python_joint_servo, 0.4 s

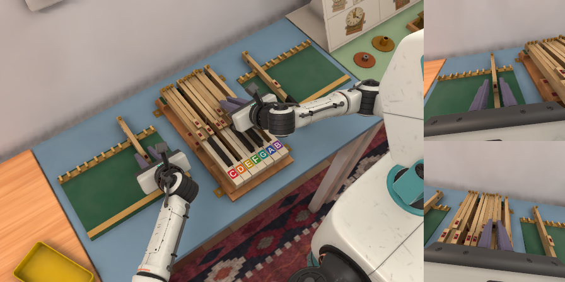R joints 59 14 -70 104 8 -96 -107, 586 -30 951, 81 -6 -59, -7 -100 0, 13. L joints 58 58 -73 113 24 -55 -115, 610 248 918, 81 -7 -58, -8 -100 1, 30. Torso joints 354. Base. Camera 72 448 1870, 41 -33 -85, -63 -78 0
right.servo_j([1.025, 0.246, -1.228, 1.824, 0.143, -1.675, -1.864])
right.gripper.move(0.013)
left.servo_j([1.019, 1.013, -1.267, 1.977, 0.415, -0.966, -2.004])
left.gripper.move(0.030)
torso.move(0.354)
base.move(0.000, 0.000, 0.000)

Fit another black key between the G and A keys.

right.servo_j([1.014, 0.247, -1.241, 1.813, 0.129, -1.662, -1.855])
right.gripper.move(0.000)
left.servo_j([1.013, 1.010, -1.269, 1.973, 0.407, -0.962, -2.000])
